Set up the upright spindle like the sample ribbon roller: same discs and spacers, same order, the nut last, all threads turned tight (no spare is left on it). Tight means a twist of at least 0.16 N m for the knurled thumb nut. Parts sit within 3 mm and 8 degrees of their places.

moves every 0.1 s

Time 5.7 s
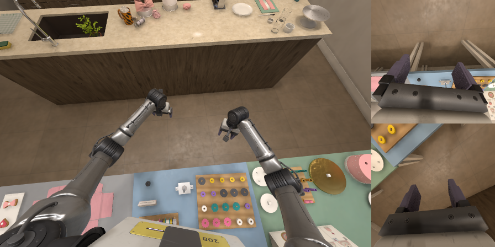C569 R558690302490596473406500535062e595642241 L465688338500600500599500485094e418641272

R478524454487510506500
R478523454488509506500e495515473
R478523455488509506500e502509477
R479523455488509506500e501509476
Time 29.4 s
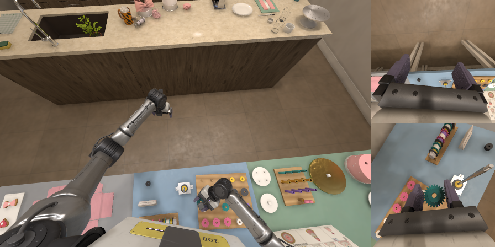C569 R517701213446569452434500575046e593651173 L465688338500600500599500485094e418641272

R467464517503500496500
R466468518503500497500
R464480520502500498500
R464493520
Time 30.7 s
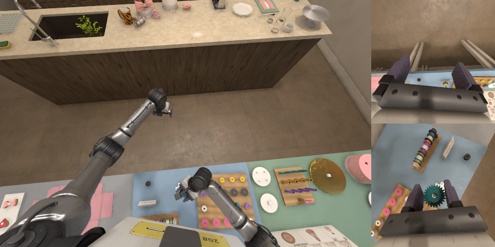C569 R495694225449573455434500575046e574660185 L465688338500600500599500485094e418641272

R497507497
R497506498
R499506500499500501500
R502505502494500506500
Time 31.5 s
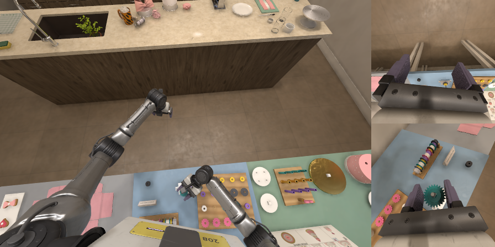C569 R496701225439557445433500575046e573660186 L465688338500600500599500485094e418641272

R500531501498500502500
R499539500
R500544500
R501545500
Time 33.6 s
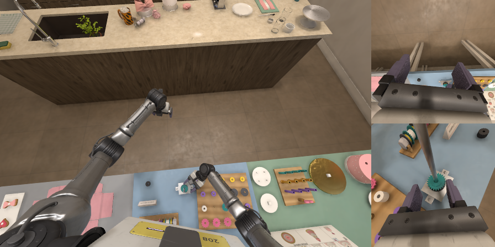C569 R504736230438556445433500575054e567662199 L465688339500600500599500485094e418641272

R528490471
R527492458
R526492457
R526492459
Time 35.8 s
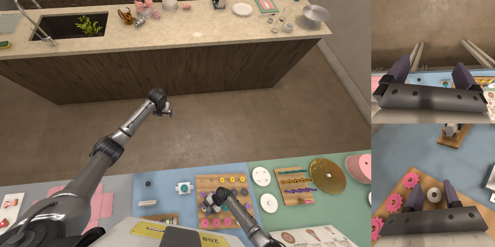C569 R528742196438555444433500575045e583655175 L465688338500600500599500485094e418641272

hold
hold
R500500500500500500482
hold
hold
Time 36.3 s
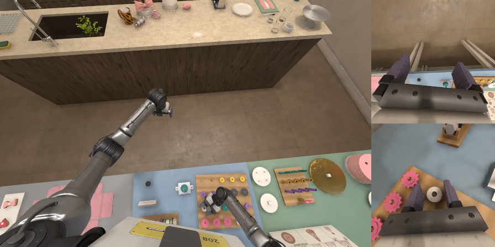C569 R528743196438555444433500575043e583655175 L465688338500600500599500485094e418641272

hold
hold
hold
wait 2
R500490500
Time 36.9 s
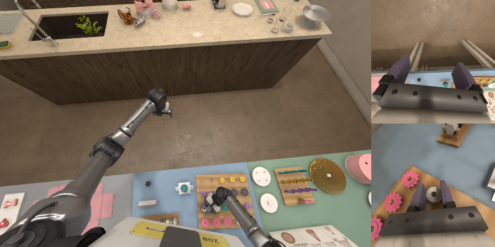C569 R528743196438555444433500575031e583655175 L465688338500600500599500485094e418641272

R499479501
R495469504501500499500
R489461510501500498500
R483456514502500498500
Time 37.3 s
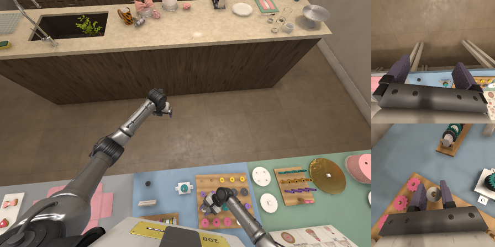C569 R526730199439557445433500575031e588652171 L465688338500600500599500485094e418641272

R479454517503500497500
R477454519503500497500
R477454519503501497500
R477454519503500497500
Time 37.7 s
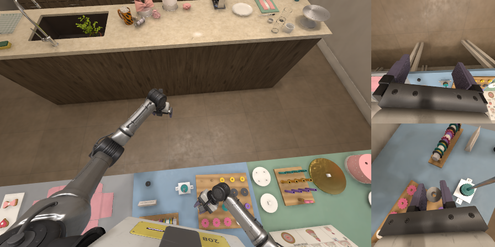C569 R516710207442563449434500575031e589651170 L465688338500600500599500485094e418641272

R477455519503500496500
R476456521503500496500
R475459522503500497500
R472473525
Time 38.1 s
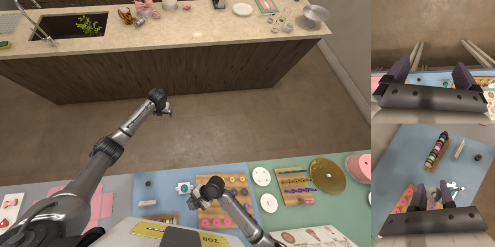C569 R506690215446569452434500575031e584655175 L465688338500600500599500485094e418641272

R470489527501500499500
R476501521
R485508513
R494507505
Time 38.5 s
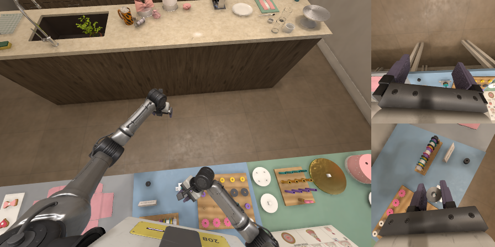C569 R496689224446570452434500575031e574660184 L465688338500600500599500485094e418641272

hold
R500501500
hold
R500501500
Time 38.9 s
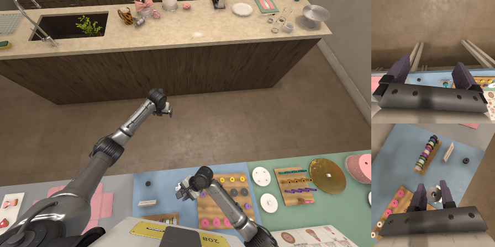C569 R496690225446570452434500575031e573660184 L465688338500600500599500485094e418641272

R500505500
R500510500
R499509498
R497507497
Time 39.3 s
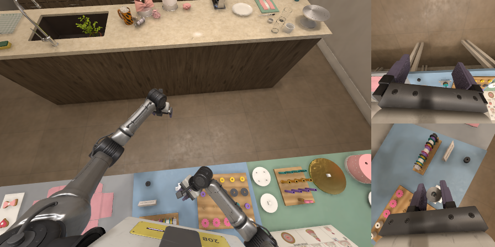C569 R496693225446570452434500575031e573660184 L465688338500600500599500485094e418641272

R497506498
R499506500499500501500
R502506502496500505500
R503506503493500508500
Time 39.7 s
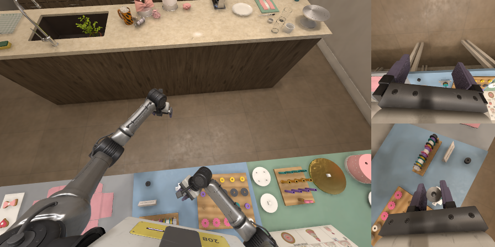C569 R495696224444566450434500575031e573660184 L465688338500600500599500485094e418641272

R504508503492500509500
R503513503493500508500
R502526502
R501539501
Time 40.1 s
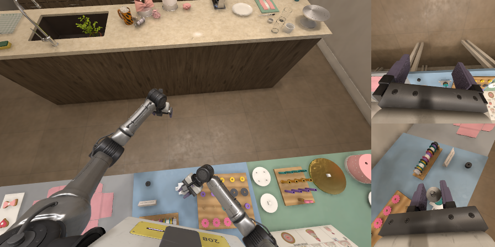C569 R496703226438555445434500575031e572660186 L465688338500600500599500485094e418641272

R500548499
R500552500500500500500
R500552501
R500548500
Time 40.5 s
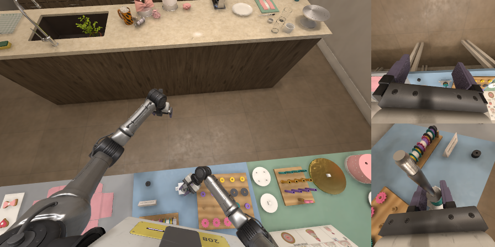C569 R496725225437554444434500575031e566662192 L465688338500600500599500485094e418641272

R501536500
R501523500501500499510
R501511500501500499507
R500504500
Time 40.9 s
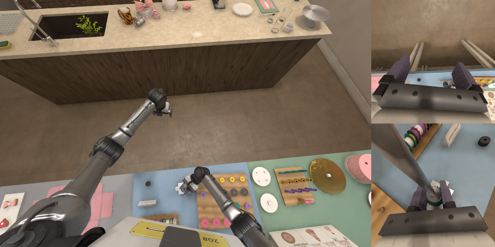C569 R496736225437555445434500575031e562662196 L465688338500600500599500485094e418641272

hold
hold
hold
hold
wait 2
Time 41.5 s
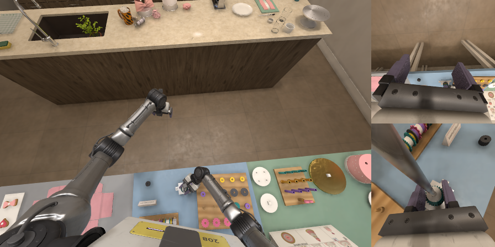C569 R496736225438555445434500575038e562662196 L465688338500600500599500485094e418641272

R506498505
R514496511
R524493516
R531492515500500500523
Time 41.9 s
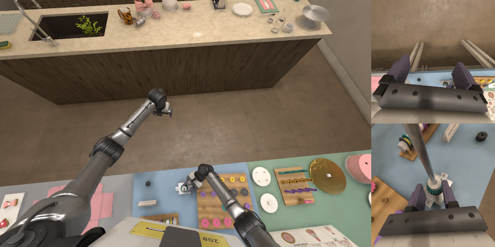C569 R504734230438555445434500575038e565662198 L465688338500600500599500485094e418641272

R538494500
R542496483
R544497473
R543498473
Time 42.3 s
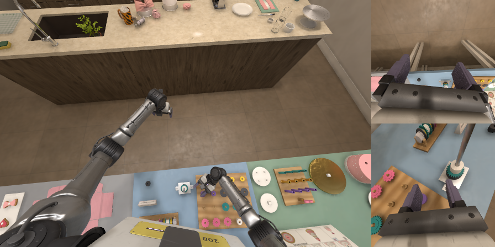C569 R522732223438556445434500575058e578659191 L465688338500600500599500485094e418641272

R543498474
R543497473
R543497472
R543498473
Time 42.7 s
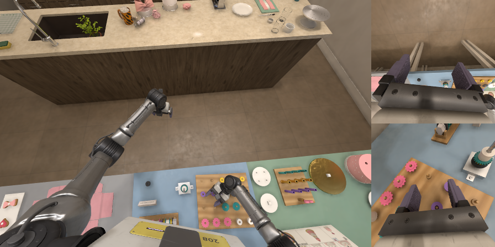C569 R541731211438555445434500575061e591653180 L465688338500600500599500485094e418641272

R542498473
R542498474
R540501475
R535506479
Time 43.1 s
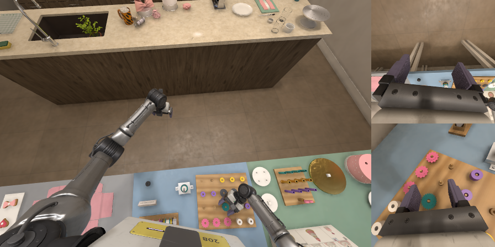C569 R557731201438555445434500575061e601646173 L465688338500600500599500485094e418641272

R520512487
R506516495
R500511500
R500504500
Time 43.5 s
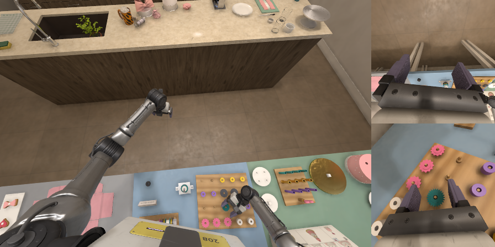C569 R563736198437555445434500575061e601646174 L465688338500600500599500485094e418641272

hold
hold
hold
hold
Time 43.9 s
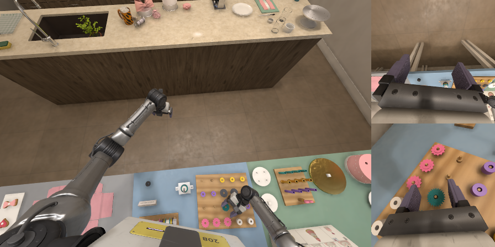C569 R563736198438555445434500575061e601646174 L465688338500600500599500485094e418641272

R500507500
R500514500
R499517501
R499515500
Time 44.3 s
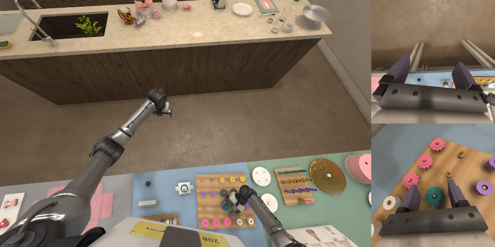C569 R563741198437555445434500575061e598649177 L465688338500600500599500485094e418641272

R500511500
R500507500
hold
hold
R501500500500500500482
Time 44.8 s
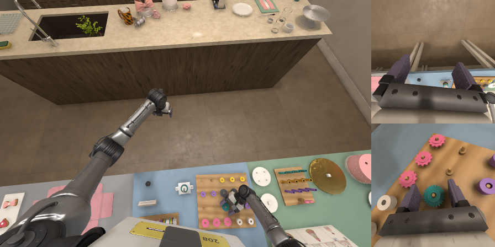C569 R563744198438555445434500575061e596651179 L465688338500600500599500485094e418641272

hold
R500500500
hold
hold
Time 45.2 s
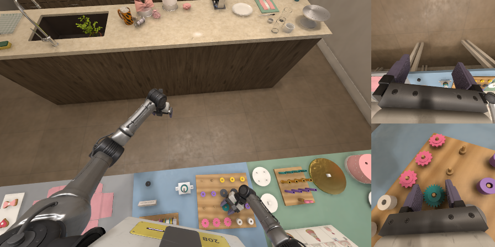C569 R563744198438555445434500575047e596651179 L465688338500600500599500485094e418641272

hold
hold
hold
R500491500
R498481501
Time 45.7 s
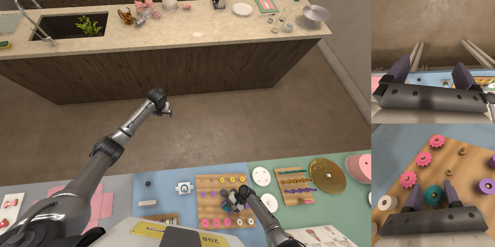C569 R562743198438555445434500575047e597650178 L465688339500600500599500485094e418641272

R492472503500500499500
R481467507501500498500
R471465511502500498500
R464466514503500498500
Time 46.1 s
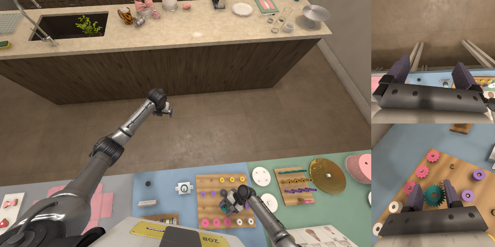C569 R555729201440558446433500575046e602645171 L465688338500600500599500485094e418641272

R461467515503500497500
R461467515503500497500
R461467515503501497500
R462467515503501497500
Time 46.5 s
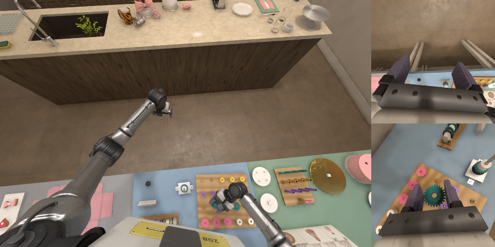C569 R538715208443564449434500575046e600646169 L465688338500600500599500485094e418641272

R462467515503500497500
R462467516503500497500
R461468516503500497500
R461468515503500497500
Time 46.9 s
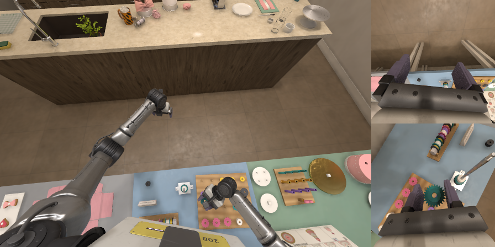C569 R524702213446569452434500575046e593650172 L465688338500600500599500485094e418641272

R461469515502500497500
R461473516502500498500
R460484517502500499500
R461495516501500499500
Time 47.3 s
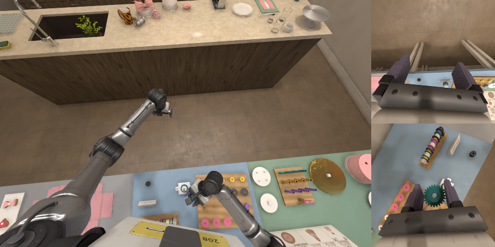C569 R507690220448573454434500575046e580657179 L465688338500600500599500485094e418641272

R471505511
R484509506
R494507502
hold
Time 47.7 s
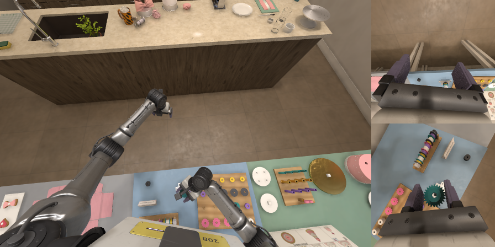C569 R496692225449573454434500575046e572660184 L465688338500600500599500485094e418641272

hold
hold
R501506500
R500511500
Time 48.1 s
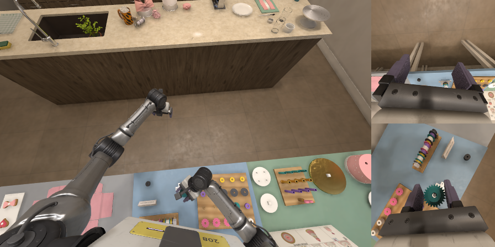C569 R496693225449573455434500575046e572660184 L465688338500600500599500485094e418641272

R498510498
R497507497
R498506498
R500506500499500501500
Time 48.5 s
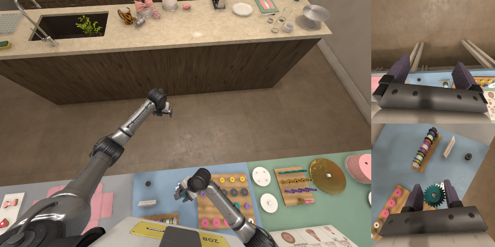C569 R495697224449573454434500575046e572660183 L465688338500600500599500485094e418641272

R501505501495500506500
R502505503491500511500
R503508503490500511500
R503513503492500509500
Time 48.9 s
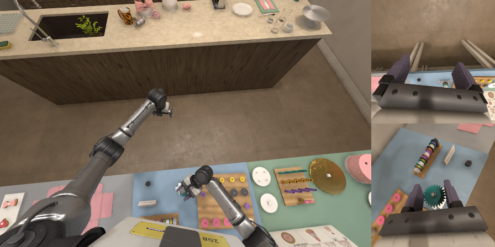C569 R496700225440559446434500575046e572660185 L465688338500600500599500485094e418641272

R502524502495500506500
R501534500
R500542500
R500546500
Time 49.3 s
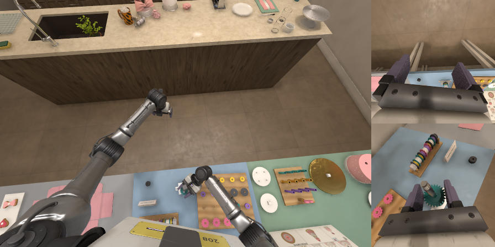C569 R496716225437554444433500575046e569661188 L465688338500600500599500485094e418641272

R500545500
R501541500
R501530500
R500519501501500499510
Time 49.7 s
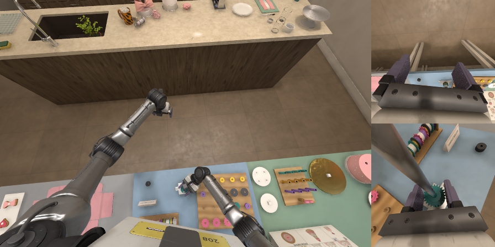C569 R496731225437554444433500575046e564662193 L465688338500600500599500485094e418641272

R500510500501500499507
hold
hold
hold
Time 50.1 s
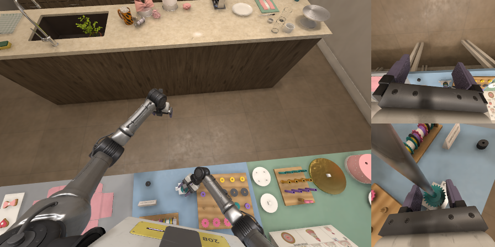C569 R496733225438555445433500575053e563662194 L465688338500600500599500485094e418641272

hold
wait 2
R506498506
R514496512
R524493518
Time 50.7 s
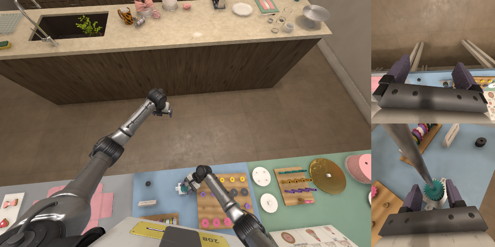C569 R499732228438555445433500575053e564662195 L465688338500600500599500485094e418641272

R532492520500500500492
R541495516
R547498510
R550499506
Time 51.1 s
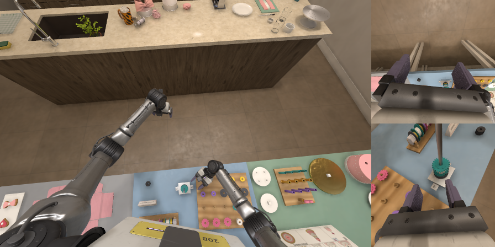C569 R519730235438555445433500575047e574661198 L465688338500600500599500485094e418641272

R551499504
R551499504
R551499504
R551499504
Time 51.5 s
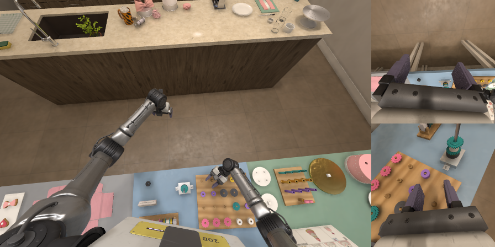C569 R541729236438555445434500575045e586657198 L465688338500600500599500485094e418641272

R550500504
R546503503
R540508503
R525513502
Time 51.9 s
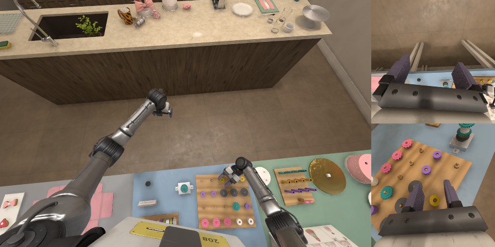C569 R560732238438555445434500575045e594654200 L465688338500600500599500485094e418641272

R509515501
R500511500
hold
hold
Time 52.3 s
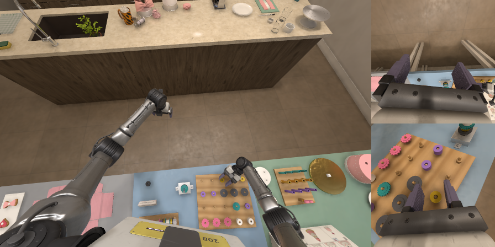C569 R561735238438555445433500575045e593654204 L465688338500600500599500485094e418641272

hold
hold
R500508499
R500516499
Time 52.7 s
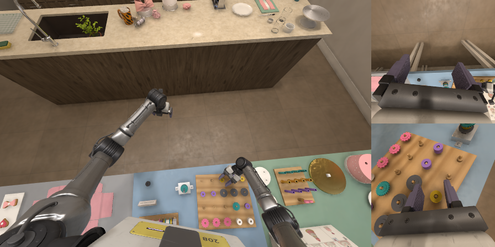C569 R561738238438555445434500575045e592654204 L465688338500600500599500485094e418641272

R499518500
R499515501
R501511500
R500507500
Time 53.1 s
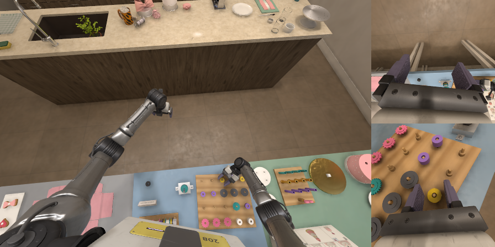C569 R561743238438555445434500575045e588656210 L465688338500600500599500485094e418641272

hold
hold
R500500500499500500482
hold
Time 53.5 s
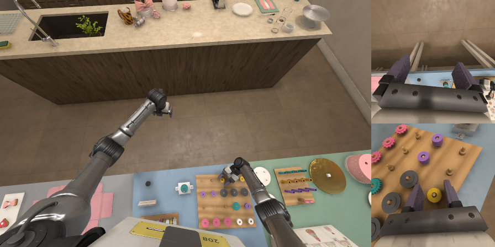C569 R561744238438555444434500575045e587656211 L465688338500600500599500485094e418641272

R500500500500500500500
hold
hold
hold
hold
